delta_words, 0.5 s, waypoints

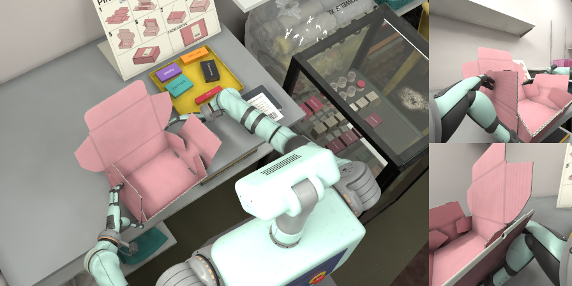R -16 1438 801, -34 47 -81, -92 0 39, 81, tips 12 -21 97, 17 99 97, 3 101 98. L -137 1395 559, 56 57 60, 45 40 -80, 81, tips 13 24 96, 18 -107 90, 3 -102 97. Base. Camera 2340, 6 87 48, 100 -7 0

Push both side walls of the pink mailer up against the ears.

R up 1 near 1 ccw 1 tipright 1t501504503i501495502m500498501 L right 16 down 12 away 11 tipaway 2 ccw 2 tipleft 2t500504496i499500502m500493495
